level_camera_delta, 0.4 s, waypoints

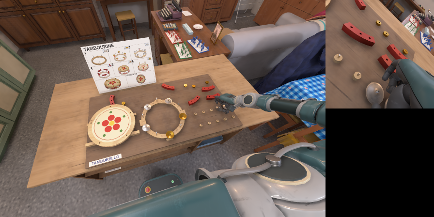R 359 648 420, -1 100 1, -43 -1 91, 31, tips 15 15 108, 16 79 108, 6 44 74, -10 41 66, -22 39 59. Base. Camera 680, 0 84 54, 100 0 0

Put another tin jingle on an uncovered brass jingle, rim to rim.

R500516500500500500499t501500500i500500500m500500500r500500500l500500500 B500500500
